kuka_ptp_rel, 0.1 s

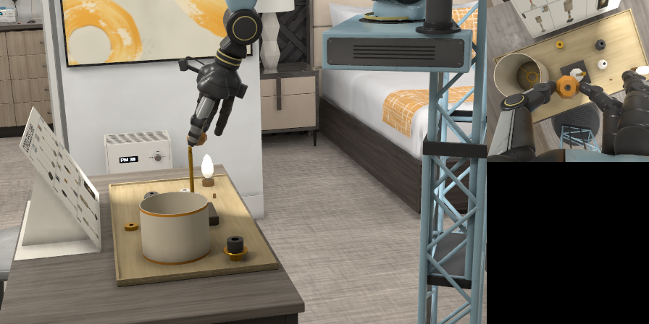R joints -45 38 -13 145 8 -25 111, 477 207 243, 41 5 -91, 13 -99 0, 39, tips 0 -33 176, 30 104 172, 0 30 178, -30 95 176. Torso joints 769. Camera -218 1822 683, 33 -90 -28, -94 -33 -3

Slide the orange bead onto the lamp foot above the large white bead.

PTP_REL {A1 0.75, A2 -0.11, A3 0.21, A4 0.09, A5 -0.98, A6 -0.21, A7 -0.33}
GRIP(24.7)
SET_index({index_x 0.0, index_y -1.7, index_z 0.5})
